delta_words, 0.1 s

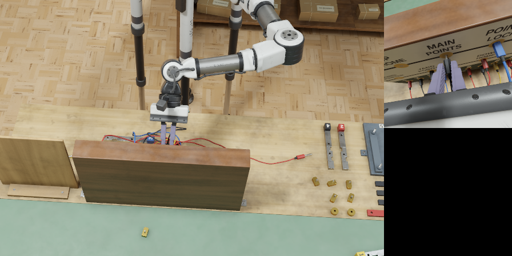R -39 1357 844, -5 71 -70, -100 -1 7, 14. Base. Camera 1596, 2 83 55, 100 -3 0

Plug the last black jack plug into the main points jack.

R near 16 tipnear 1 close 14 B500500500
